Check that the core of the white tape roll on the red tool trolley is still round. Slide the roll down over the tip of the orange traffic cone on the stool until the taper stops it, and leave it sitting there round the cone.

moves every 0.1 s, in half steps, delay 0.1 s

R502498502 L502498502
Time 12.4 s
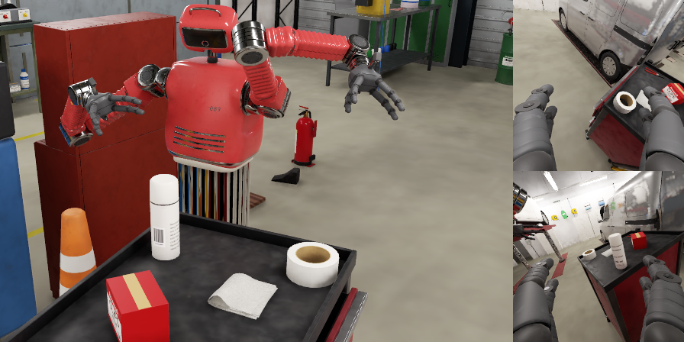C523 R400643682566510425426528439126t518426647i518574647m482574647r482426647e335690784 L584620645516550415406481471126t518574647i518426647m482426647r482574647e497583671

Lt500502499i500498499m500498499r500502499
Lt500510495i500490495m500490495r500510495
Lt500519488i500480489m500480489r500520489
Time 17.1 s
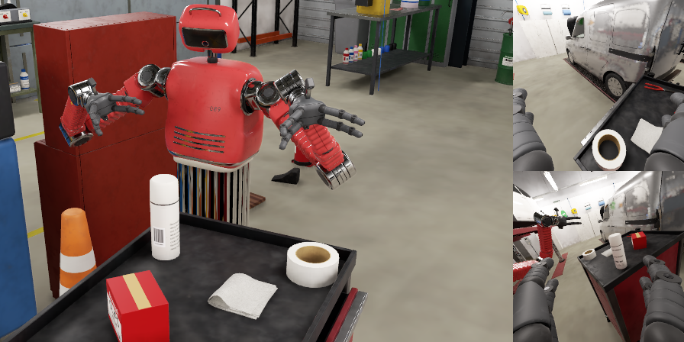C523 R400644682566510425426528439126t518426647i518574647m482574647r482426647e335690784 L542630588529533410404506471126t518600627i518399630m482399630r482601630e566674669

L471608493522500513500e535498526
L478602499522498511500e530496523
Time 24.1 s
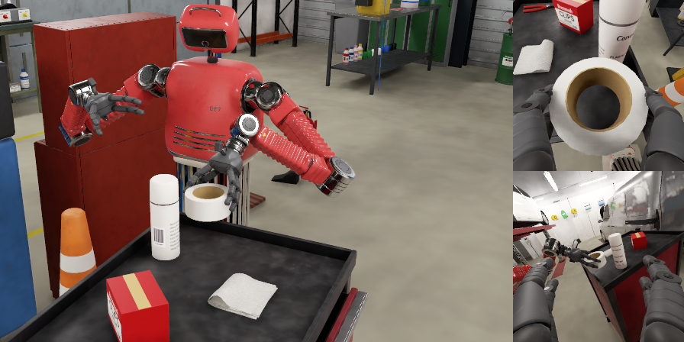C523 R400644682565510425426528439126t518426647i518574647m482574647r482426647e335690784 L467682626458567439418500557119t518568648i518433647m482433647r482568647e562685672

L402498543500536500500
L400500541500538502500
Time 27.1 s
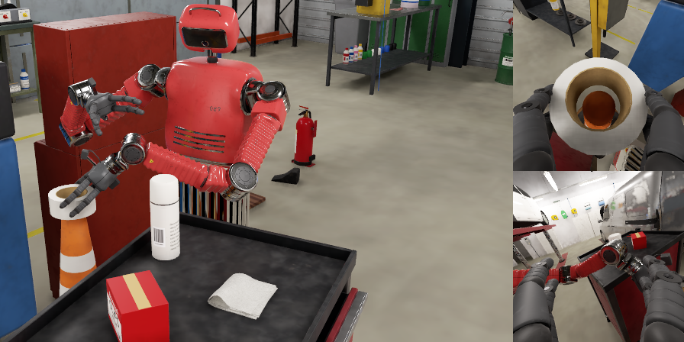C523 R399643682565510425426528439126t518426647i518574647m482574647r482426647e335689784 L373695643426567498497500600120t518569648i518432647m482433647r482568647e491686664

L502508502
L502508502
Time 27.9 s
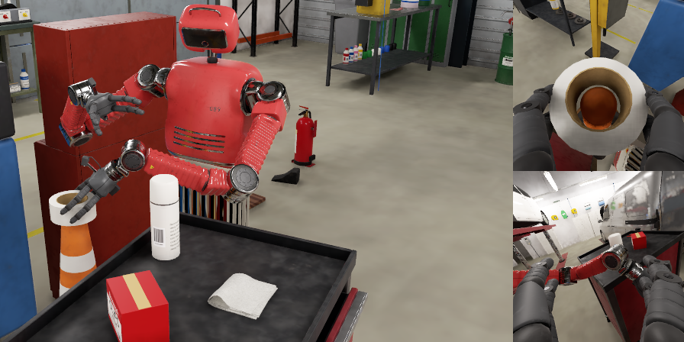C523 R399643682565510425426528439126t518426647i518574647m482574647r482426647e335690784 L373700643426567498497500600120t518569647i518432647m482433647r482568647e492688664

L502508502
L502508502
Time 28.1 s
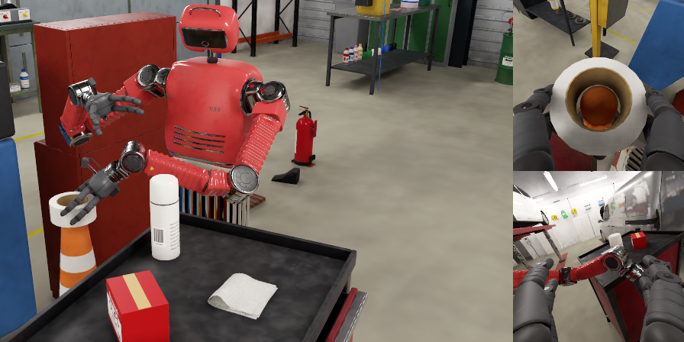C523 R399643682565510425426528439126t518426647i518574647m482574647r482426647e335690784 L373701643426567498497500600120t518569647i518432647m482433647r482568647e492688664

L502508502
L502508500
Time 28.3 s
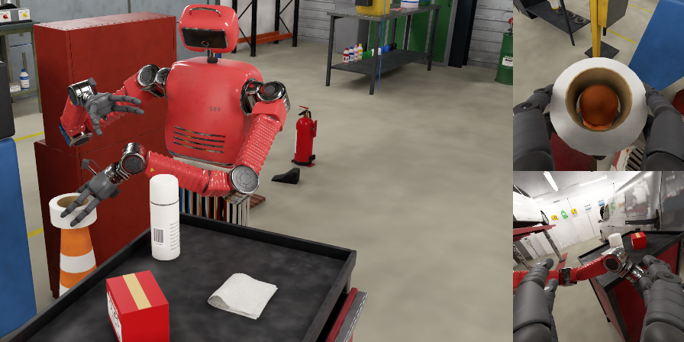C523 R399643682565510425426528439126t518426647i518574647m482574647r482426647e335690784 L373702643426567498497500600120t518569647i518432647m482433647r482568647e492689665

L502508500
L502508500
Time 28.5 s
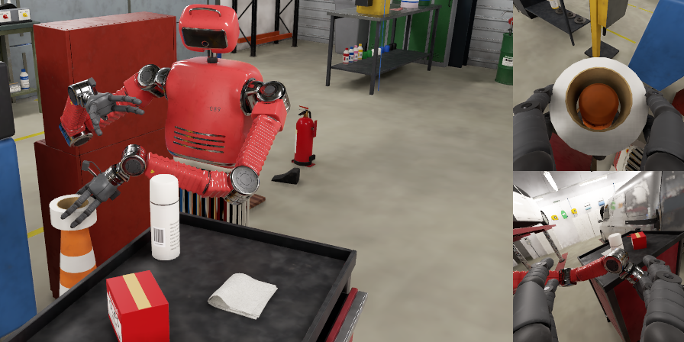C523 R399643682565510425426528439126t518426647i518574647m482574647r482426647e335690784 L373704643426567498497500600120t518569647i518433647m482433647r482568647e492689665

L502510500
L502496500
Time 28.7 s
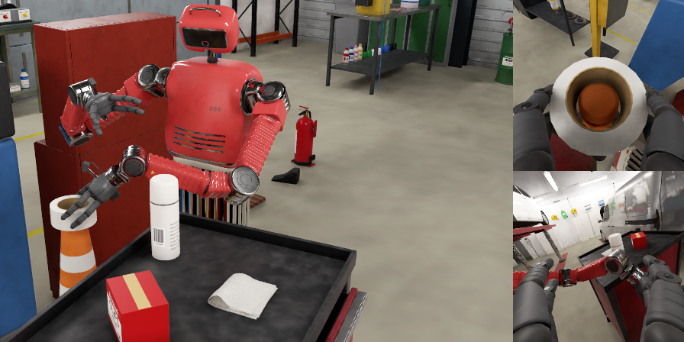C523 R400643682565510425426528439126t518426647i518574647m482574647r482426647e335690784 L373704643425566498497500600121t518569647i518433647m482433647r482568647e493690665

hold
hold
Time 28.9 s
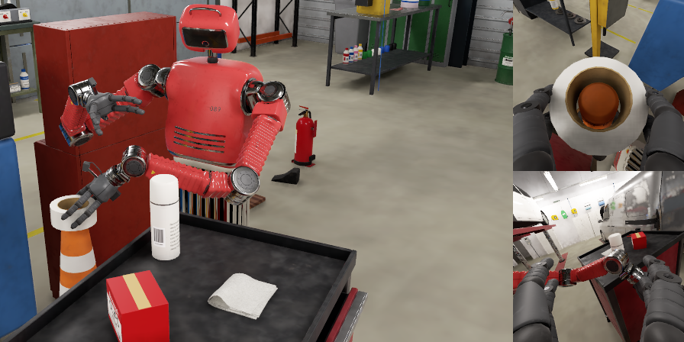C523 R399643682565510425426528439126t518426647i518574647m482574647r482426647e335690784 L373704643426567498497500600121t518569647i518432647m482433647r482568647e493689665

hold
hold
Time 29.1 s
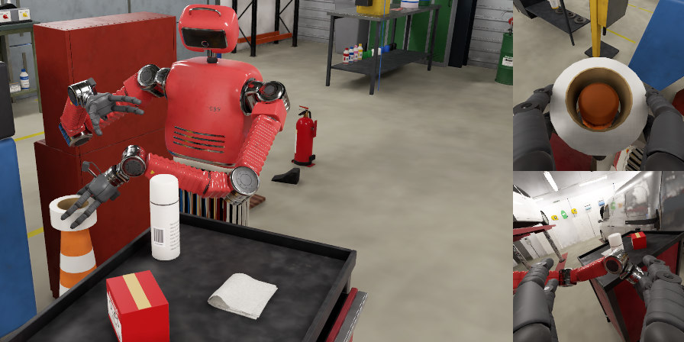C523 R399643682565510425426528439126t518426647i518574647m482574647r482426647e335690784 L373704643426567498497500600121t518569647i518432647m482433647r482568647e493689665

hold
Lt500497501i500506502m500505501r500493502
Lt500499500i500501500m500501500r500499500
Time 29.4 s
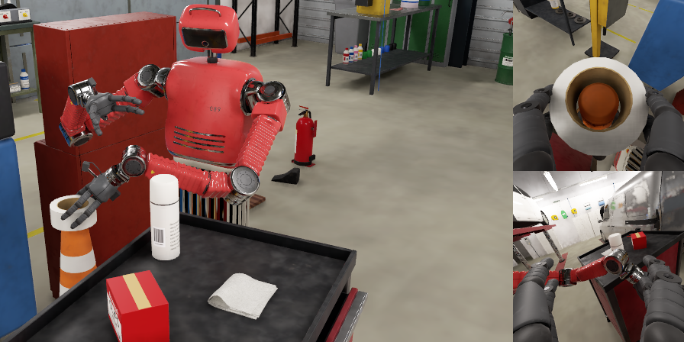C523 R399643682565510425426528439126t518426647i518574647m482574647r482426647e335690784 L373704643426567498497500600122t518569647i518432647m482432647r482569647e492689665

Lt500501500i500499500m500499500r500501500
hold
L500496502t500501500m500500501r500500501
